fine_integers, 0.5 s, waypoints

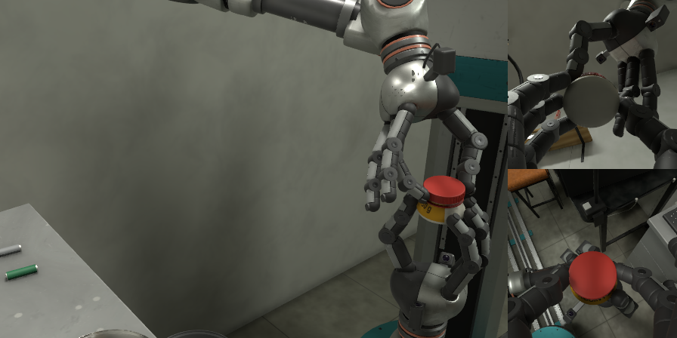R 539 34 274, 47 47 -75, 68 -73 -3, 37, tips 0 -28 143, 23 77 145, 0 27 146, -23 78 145. L 541 35 237, 0 0 100, 0 -100 0, 50, tips 0 33 145, 23 -29 146, 0 -35 146, -23 -21 145. Base. Camera 1161 134 579, -79 -44 -43, -48 88 -1
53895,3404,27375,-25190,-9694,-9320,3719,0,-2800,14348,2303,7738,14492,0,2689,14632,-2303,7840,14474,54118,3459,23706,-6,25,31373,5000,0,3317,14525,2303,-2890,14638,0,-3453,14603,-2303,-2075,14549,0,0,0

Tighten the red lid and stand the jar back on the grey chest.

53933,3380,28262,-25239,-9604,-9332,2226,0,245,13114,2303,7748,14484,0,-1929,12021,-2303,7924,14439,54084,3459,23615,-17,16,31405,7199,0,4489,14480,2303,-4290,14638,0,-4437,14627,-2303,-4372,14583,-2,3,0
